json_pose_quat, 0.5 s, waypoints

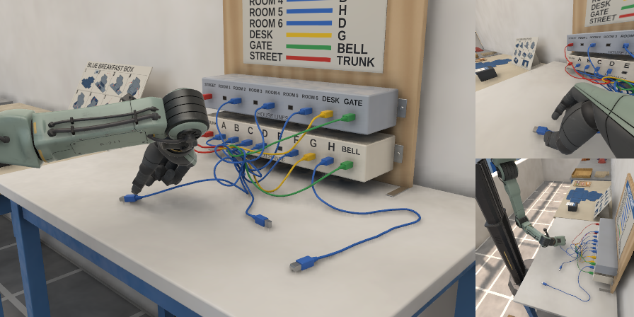R 389 -134 44, -5 62 -78, 100 5 -2, 16, tips 20 32 148, 20 80 150, 8 52 89, -13 49 80. Base. Camera -422 -690 366, 88 38 -27, 39 -92 -2
{"arm": {"position": [0.389, -0.134, 0.044], "rotation": [0.244, -0.654, -0.682, -0.219], "gripper": 0.016, "thumb": [0.020, 0.032, 0.148], "index": [0.020, 0.080, 0.150], "middle": [0.008, 0.052, 0.089], "ring": [-0.013, 0.049, 0.080]}, "base": [0.000, 0.000, 0.000]}

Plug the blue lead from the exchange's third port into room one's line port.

{"arm": {"position": [0.385, -0.110, 0.019], "rotation": [0.212, -0.672, -0.680, -0.201], "gripper": 0.015, "middle": [0.007, 0.052, 0.089]}}
